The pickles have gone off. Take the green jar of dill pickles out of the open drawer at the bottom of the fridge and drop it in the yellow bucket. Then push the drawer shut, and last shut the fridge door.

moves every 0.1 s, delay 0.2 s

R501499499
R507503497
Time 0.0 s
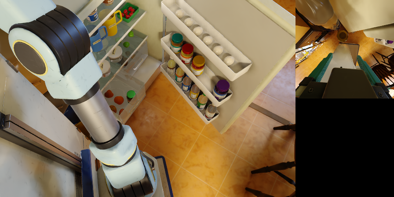C564 R395591356500600499598500519080e459572311

R516508493501499500500
R528513489501498500500
R537519485501498501500
R542524483501498501500
R544525482502497500500
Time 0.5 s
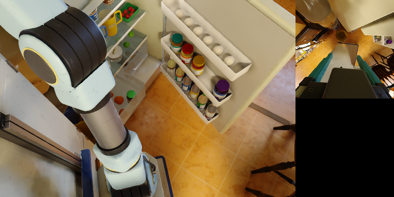C564 R403596353500600500598500521080e467566303

R545526486502497500500
R545527488501497500500
R544529493501497500500
R543530497502497500500
R544532501502497500500
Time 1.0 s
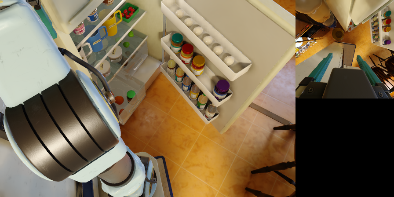C564 R427611346498600503596501526080e476559271

R542533504501497500500
R541534506501497500500
R541534508502497500500
R540535509502497500500
R538537510502496500500
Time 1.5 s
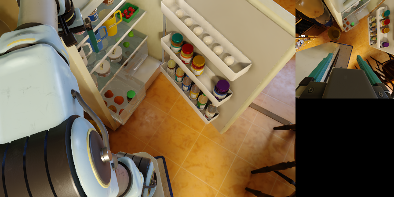C564 R450630348497600506595501532080e475560258

R534539512502496500500
R531540515502496500500
R527542517502496500500
R523544519502496500500
R518545521502495500500
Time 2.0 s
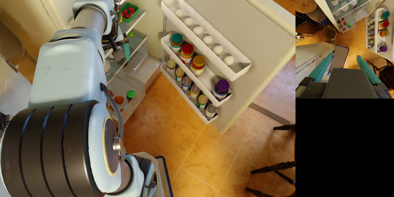C564 R469652355495600508592501539080e477559263

R513546523502495500500
R509547524503495501500
R505546526503495501500
R501545527502495501500
R498546528502495501500
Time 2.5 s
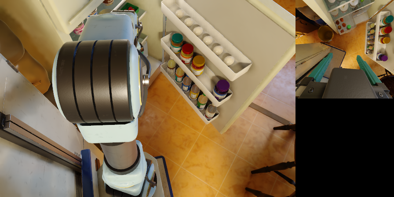C564 R477677367493599511588501547080e485560285

R497545529503495501500
R495543530503495501500
R492542533502495501500
R491540535502494501500
R489538536502494501500
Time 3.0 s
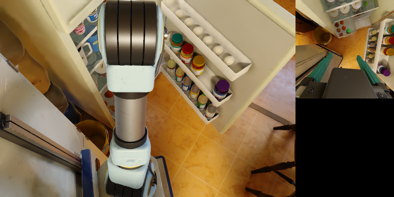C564 R475702383490599513583501556080e492570313

R487536537502494501500
R485534538503494501500
R483532540503494501500
R481529542502494501500
R480526542502494501500
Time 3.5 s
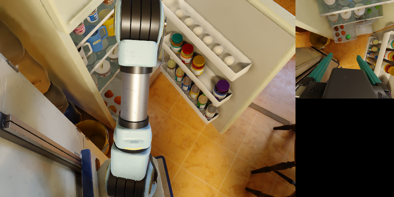C564 R468723403486598515576501565080e493588338

R479526542502494501500
R479525542502494501500
R479524541502494501500
R480523540502494501500
R484519533502495501500
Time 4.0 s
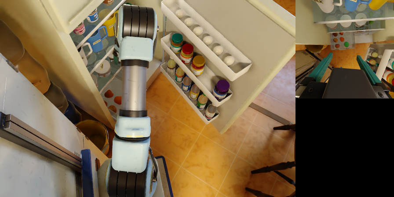C564 R456738426482597515568501574080e489609355

R488513523502497501500
R493506514501498501500
R497502505
hold
hold
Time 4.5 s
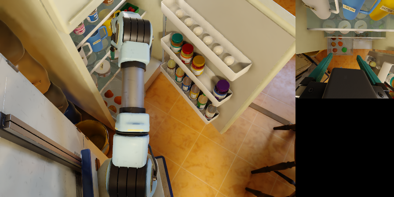C564 R449747439480597515562501578080e486627364

hold
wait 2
R501498499
hold
hold
R500499500
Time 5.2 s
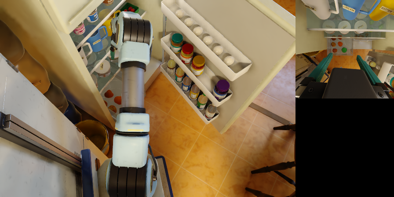C564 R449746439480597515562501578080e486627364

R500500500
R500502499e501503500
R500506499e501507500
R500509500e500510500
R500513500e500514500
R500516499e500517499
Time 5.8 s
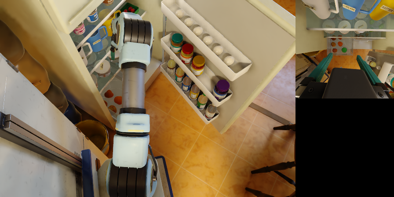C564 R449748439480597515562501578080e486629364

R500519499e500520499
R500520500e500521500
R500524500e500523501
R500524500e500523501
R500520500e500520500
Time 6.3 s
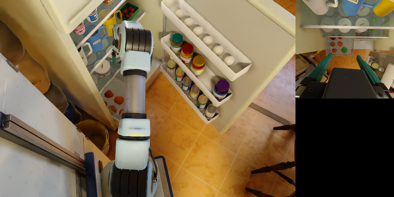C564 R449758439480597515562501578080e486639364

R500517499e500518500
R501517499e500517499
R501517500e500518500
R500518500e500518500
R500516499e500517500
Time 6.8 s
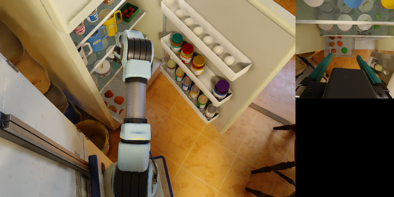C564 R449770439480597515562501578080e486650364

R500515499e500517499
R500518499e500519499
R500521500e500521500
R500518500e500519500
R500517500e501518500
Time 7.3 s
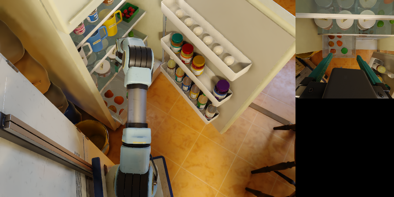C564 R449780439480597515562501578080e486660364

R500516499e501517500
R500517499e500517500
R500516500e500517499
R500517500e500518499
R500518500e500519499
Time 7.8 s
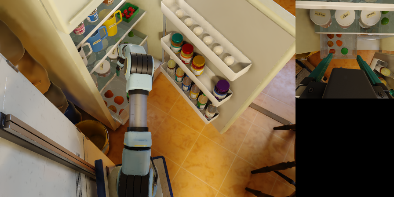C564 R449790439480597515562501578080e486670364

R500520500e500520500
R500518500e500518500
R500515499e500516499
R500517499e500518499
R501519499e500520500
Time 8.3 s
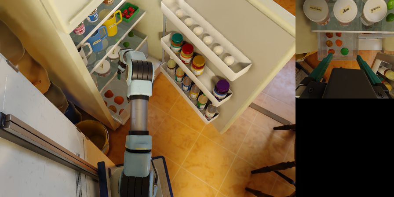C564 R449800439480597515562501578080e486681364

R500520500e500521500
R500521500e500521500
R500519500e500520500
R500518500e500519500
R500518500e500518500
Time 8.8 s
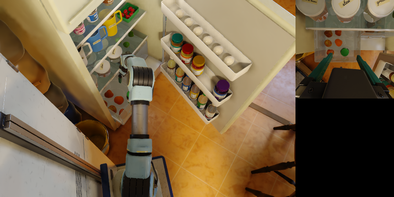C564 R449811439480597515562501578080e486692364

R500515499e500516499
R500518499e500518499
R500519500e500520500
R500517500e501519500
R500518500e501519500
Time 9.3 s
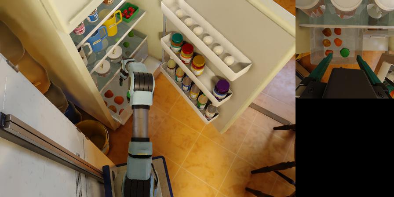C564 R449820439480597516562501578080e486702364

R501518500e500518500
R500515500e500516499
R500516499e500517499
R500518499e500518499
R500516500e500517499
